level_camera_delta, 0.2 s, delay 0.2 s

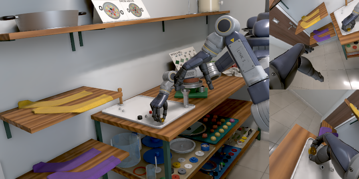R 95 533 1253, 0 100 0, -73 0 -69, 25, tips 15 25 124, 24 64 125, 6 66 125, -10 40 58, -21 39 52. L 197 260 884, 0 100 0, 94 0 -35, 96, tips 15 12 123, 21 -106 124, 4 -106 125, -13 -107 122, -28 -104 102. Base. Camera 567, -3 27 96, 100 9 0

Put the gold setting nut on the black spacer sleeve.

R539452573499500500485t501512497i499493498m500495498r499501499l500501499 L500500500 B500500500
